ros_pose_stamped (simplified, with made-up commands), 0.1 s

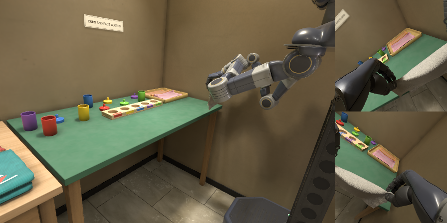R 519 -237 204, 17 4 -98, 99 0 17, 4, tips 15 35 125, 22 54 126, 4 55 125, -12 47 122, -28 49 110. L 522 -35 183, 18 -4 -98, -98 0 -18, 3, tips 15 -36 125, 21 -54 126, 4 -54 126, -13 -48 122, -28 -50 110. Base. Camera 18 1061 417, 58 -75 -33, -77 -63 7
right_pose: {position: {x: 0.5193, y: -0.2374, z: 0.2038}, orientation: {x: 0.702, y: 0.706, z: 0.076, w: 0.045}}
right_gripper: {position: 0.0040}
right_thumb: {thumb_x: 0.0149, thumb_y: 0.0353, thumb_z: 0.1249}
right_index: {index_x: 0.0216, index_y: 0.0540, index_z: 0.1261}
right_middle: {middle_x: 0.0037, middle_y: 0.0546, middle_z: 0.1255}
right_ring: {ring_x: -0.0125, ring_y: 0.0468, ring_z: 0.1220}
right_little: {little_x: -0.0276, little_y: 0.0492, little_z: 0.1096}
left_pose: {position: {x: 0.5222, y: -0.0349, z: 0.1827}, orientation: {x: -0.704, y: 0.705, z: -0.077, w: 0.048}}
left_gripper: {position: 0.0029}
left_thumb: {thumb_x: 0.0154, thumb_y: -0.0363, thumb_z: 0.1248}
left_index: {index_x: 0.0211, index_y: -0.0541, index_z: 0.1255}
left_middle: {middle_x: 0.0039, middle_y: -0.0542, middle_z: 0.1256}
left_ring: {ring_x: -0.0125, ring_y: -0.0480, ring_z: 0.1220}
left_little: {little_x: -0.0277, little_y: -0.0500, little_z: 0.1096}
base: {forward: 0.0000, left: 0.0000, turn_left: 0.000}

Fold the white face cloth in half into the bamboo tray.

right_pose: {position: {x: 0.5194, y: -0.2368, z: 0.1970}, orientation: {x: 0.702, y: 0.706, z: 0.076, w: 0.045}}
right_gripper: {position: 0.0000}
right_thumb: {thumb_x: 0.0155, thumb_y: 0.0391, thumb_z: 0.1241}
right_index: {index_x: 0.0212, index_y: 0.0505, index_z: 0.1249}
right_middle: {middle_x: 0.0038, middle_y: 0.0532, middle_z: 0.1248}
right_ring: {ring_x: -0.0125, ring_y: 0.0476, ring_z: 0.1220}
right_little: {little_x: -0.0275, little_y: 0.0491, little_z: 0.1096}
left_pose: {position: {x: 0.5223, y: -0.0353, z: 0.1810}, orientation: {x: -0.704, y: 0.705, z: -0.077, w: 0.048}}
left_gripper: {position: 0.0004}
left_thumb: {thumb_x: 0.0154, thumb_y: -0.0382, thumb_z: 0.1244}
left_index: {index_x: 0.0207, index_y: -0.0526, index_z: 0.1247}
left_middle: {middle_x: 0.0039, middle_y: -0.0538, middle_z: 0.1254}
left_ring: {ring_x: -0.0126, ring_y: -0.0479, ring_z: 0.1220}
left_little: {little_x: -0.0276, little_y: -0.0500, little_z: 0.1096}
